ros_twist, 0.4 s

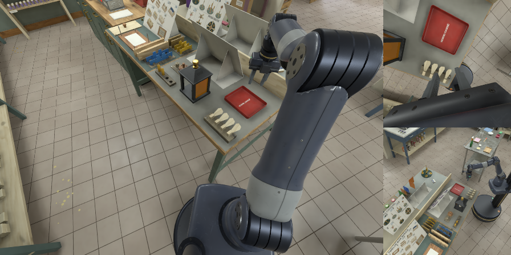R 600 2 1120, 0 1 -100, 1 -100 -1, 40. Base. Camera 10 165 1590, 53 12 -84, 21 -98 0

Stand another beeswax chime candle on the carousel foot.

twist: {linear: {x: -0.001, y: 0.007, z: 0.001}, angular: {x: 0.00, y: 0.00, z: 0.00}}
gripper: {position: 0.040}
cmd_vel: {linear: {x: -0.017, y: 0.280}, angular: {z: 0.079}}
